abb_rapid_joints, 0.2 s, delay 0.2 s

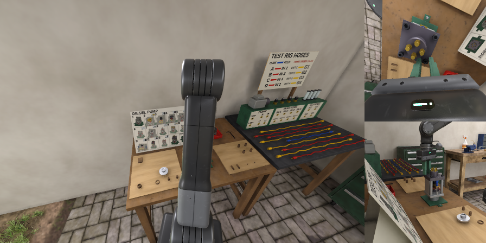R joints -1 32 89 0 60 -135, 531 -56 161, 0 0 -100, 69 72 0, 19. Torso joints 458. Base. Camera -80 11 700, 83 11 -55, 13 -99 0
MoveAbsJ [-1.2,31.8,88.7,-0.2,59.6,-134.7], vmax, fine, tool0;
g_MoveTo 19.5;
Set_torso [458.2];
Set_base [0.0,0.0,0.0];

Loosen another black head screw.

MoveAbsJ [-1.1,31.9,88.5,0.0,59.9,-84.1], vmax, fine, tool0;
Set_base [-0.1,0.0,0.0];
